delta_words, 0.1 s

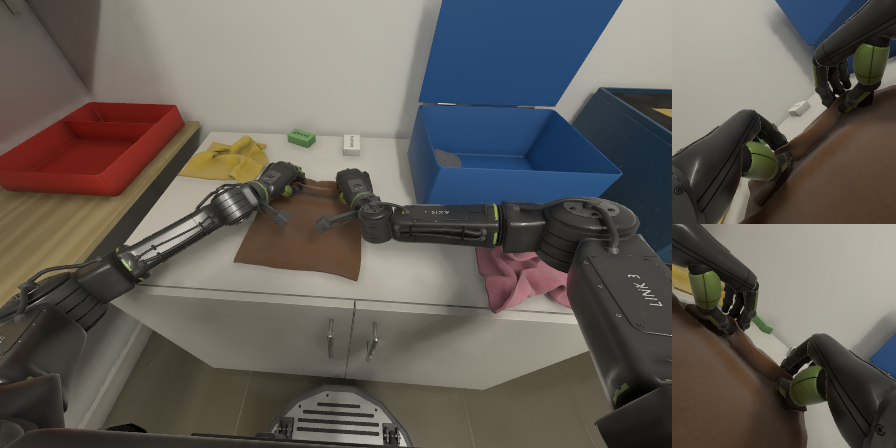R 16 457 512, -13 80 58, -21 -60 77, 1, tips 18 44 122, 18 60 126, 4 58 126, -13 51 121, -27 53 109. L -100 456 532, 28 80 53, -40 60 -69, 0, tips 16 -46 121, 18 -61 126, 4 -58 125, -12 -53 122, -28 -54 110. Base. Head 3 49. Camera 483, 0 75 66, 100 0 0

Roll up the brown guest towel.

R up 1 tipnear 1 close 1t500517493i502483494m500492496r500500500l500500500 L up 1 tipnear 1t502484493i502517494m500507497r500500500l500500500 B500500500 E500500
